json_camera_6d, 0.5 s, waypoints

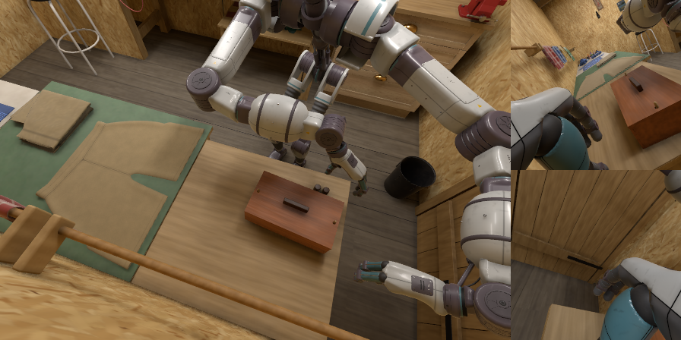R 328 39 903, -2 48 88, 78 56 -29, 102, tips 22 -2 154, 33 119 155, 9 121 155. L 319 293 659, -26 38 89, 91 39 10, 35, tips 21 -30 154, 30 -85 155, 6 -86 155. Camera 1690, 2 -48 -88
{"right": {"position": [0.328, 0.039, 0.903], "rotation": [0.626, -0.676, 0.390, 0.780, 0.557, -0.286], "gripper": 0.102, "thumb": [0.022, -0.002, 0.154], "index": [0.033, 0.119, 0.155], "middle": [0.009, 0.121, 0.155]}, "left": {"position": [0.319, 0.293, 0.659], "rotation": [0.308, -0.837, 0.452, 0.915, 0.391, 0.102], "gripper": 0.035, "thumb": [0.021, -0.030, 0.154], "index": [0.030, -0.085, 0.155], "middle": [0.006, -0.086, 0.155]}}

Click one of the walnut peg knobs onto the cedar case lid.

{"right": {"position": [0.321, 0.045, 0.904], "rotation": [0.551, -0.724, 0.415, 0.834, 0.492, -0.248], "gripper": 0.063, "thumb": [0.022, 0.018, 0.154], "index": [0.033, 0.099, 0.155], "middle": [0.009, 0.100, 0.155]}, "left": {"position": [0.319, 0.293, 0.659], "rotation": [0.308, -0.837, 0.452, 0.915, 0.391, 0.102], "gripper": 0.035, "thumb": [0.021, -0.030, 0.154], "index": [0.030, -0.086, 0.155], "middle": [0.006, -0.086, 0.155]}}
